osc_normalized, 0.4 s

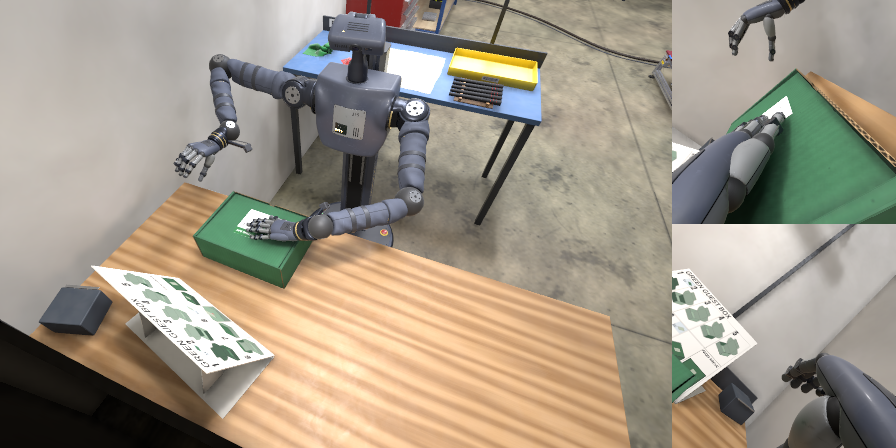R 537 -398 207, 77 -19 -61, 63 10 77, 85, tips 15 -3 125, 21 97 126, 4 97 126, -12 97 121, -28 96 107. L 584 -75 63, 3 -30 -95, -1 95 -30, 33, tips 56 -104 74, 27 -146 94, 5 -157 98, -18 -147 94, -40 -122 86. Base. Camera 1160 327 962, -61 -21 -76, -35 94 2

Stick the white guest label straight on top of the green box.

[0.000, 0.000, 0.000, 0.000, 0.000, 0.000, -0.76, 0.000, 0.000, 0.000, 0.000, 0.000, 0.000, 0.000, 0.000, 0.000, 0.000, 0.000, 0.000, 0.000, 0.000, 0.000, -0.016, -0.013, 0.150, -0.095, -0.003, 0.005, 0.52, 0.000, 0.000, 0.000, -0.002, 0.007, 0.009, 0.002, 0.030, 0.032, 0.005, 0.021, 0.023, 0.000, 0.000, 0.000, 0.000, 0.000, -0.001]
